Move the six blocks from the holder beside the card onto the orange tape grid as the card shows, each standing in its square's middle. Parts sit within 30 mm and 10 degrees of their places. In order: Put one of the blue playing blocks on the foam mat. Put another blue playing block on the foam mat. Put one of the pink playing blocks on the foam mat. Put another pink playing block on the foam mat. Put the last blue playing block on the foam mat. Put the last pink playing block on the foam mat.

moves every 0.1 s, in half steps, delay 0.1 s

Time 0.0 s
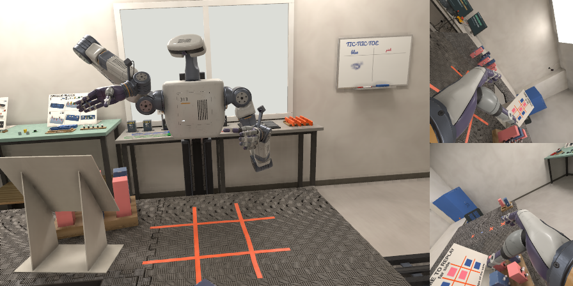C514 R388530542473538412404497528096t515488623i521606624m504606625r487607622l472604602e364479613 L515561534412484455454501589096t515512623i521394624m504394625r487393622l472396602e553623641

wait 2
R500506500500500496500
R497514501501502489500e494504503
R496522500503502481500e491506509
R496530500503504472500e486508513
R496540503505506464500e481512515
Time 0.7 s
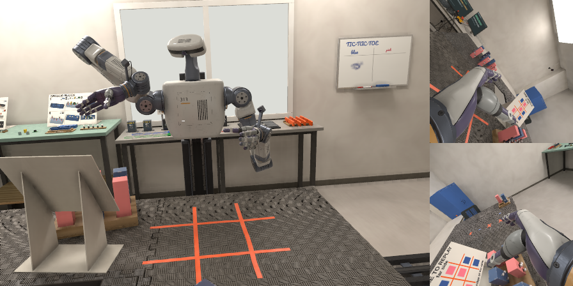C514 R387534542476542413405507529096t515488623i521606624m504606625r487607622l472604602e362480614 L515561534412484455454501589096t515512623i521394624m504394625r487393622l472396602e553623641

R498550504505508457500e475514516
R504554505505508448500e474518520
R512560507503512438500e470522523
R523562508504514429500e466528525
R532560508503518422500e464532526
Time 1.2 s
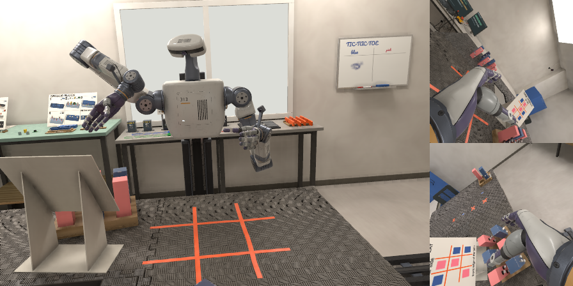C514 R390548543491552415421548538096t515488623i521606624m504606625r487607622l472604602e355485619 L515561534412484455454501589096t515512623i521394624m504394625r487393622l472396602e553623641

R544554507503522413500e463536528
R558546506502526406500e461540527
R572532502502530399500e461546527
R582514496503536393500e458552523
R585494489505540385500e460556524
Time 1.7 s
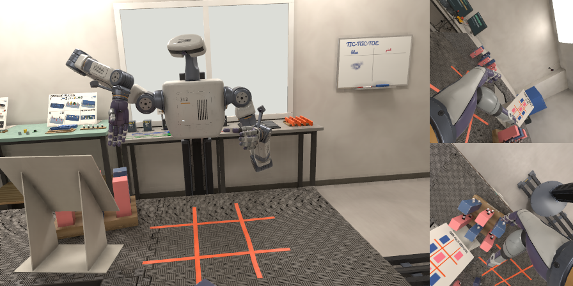C514 R406558544514550415491586549096t515488623i521606624m504606625r488607622l472604602e347494625 L515561534412484455454501589096t515512623i521394624m504394625r487393622l472396602e553623641

R583470481507544381500e461560522
R576446472508548378500e461566518
R563426463510550374500e463570514
R542410450514550372500e466572509
R518398441518552369500e470576505
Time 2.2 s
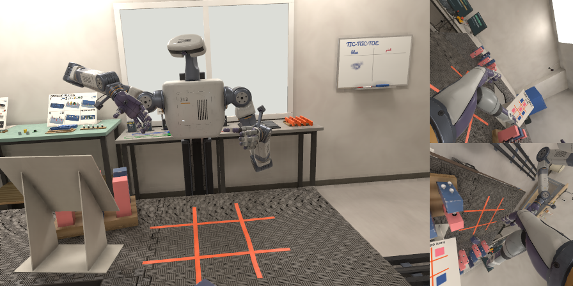C514 R423543536522536409585539536096t515488623i521606624m504606625r488607622l472604602e338509629 L515561534412484455454501589096t515512623i521394624m504394625r487393622l472396602e553623641

R490394434520552368500e472578501
R464400431524552370500e477578497
R437414426526552374500e481578490
R418434425530552375500e485574485
R402458425532550376500e490572481
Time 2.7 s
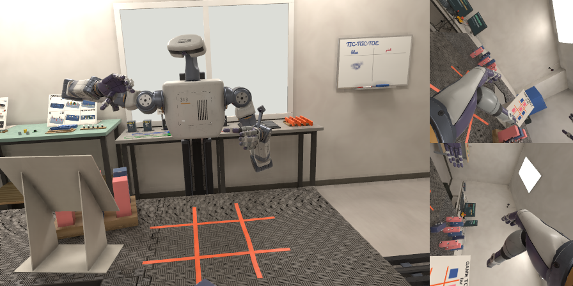C514 R412521518518533407575435491096t515488623i521606624m504606625r488607622l472604602e333526628 L515561534412484455454501589096t515512623i521394624m504394625r487393622l472396602e553623641

R395486428533548382500
R393512434535546387500
R398538441536546394500
R406560450538546403500
R421578460538542411500e503552468
